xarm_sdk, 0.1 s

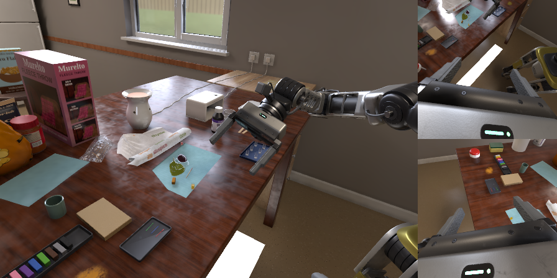R 421 -283 162, 75 35 -56, 55 -80 23, 110. L 419 88 250, -12 -78 -62, -96 25 -12, 110. Camera 601 158 447, -23 -85 -47, -97 23 6
right.set_servo_cartesian([421.1, -282.7, 161.9, 157.5, -52.4, 52.8])
right.set_gripper_position(850)
left.set_servo_cartesian([418.5, 88.4, 250.1, -168.8, -50.8, -113.1])
left.set_gripper_position(850)

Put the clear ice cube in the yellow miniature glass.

right.set_servo_cartesian([445.1, -273.6, 154.1, 161.1, -52.1, 47.4])
left.set_servo_cartesian([418.3, 88.4, 250.3, -168.8, -50.8, -113.1])
